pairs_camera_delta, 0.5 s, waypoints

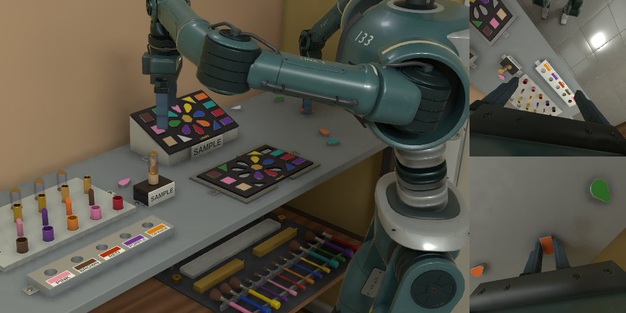R 214 -145 2280, -4 91 41, -6 -42 91, 22. L -132 -88 1488, -4 91 42, -6 42 -91, 110. Base. Camera 1672, 3 -91 -42

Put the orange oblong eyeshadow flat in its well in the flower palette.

R: position x=+1 y=-12 z=-7 rotation rx=+0.0 ry=+0.6 rz=+0.7 grip=-3 | L: position x=+0 y=+0 z=+0 rotation rx=+0.0 ry=+0.0 rz=-0.1 | base forward=+0 left=+0 turn_left=+0.0
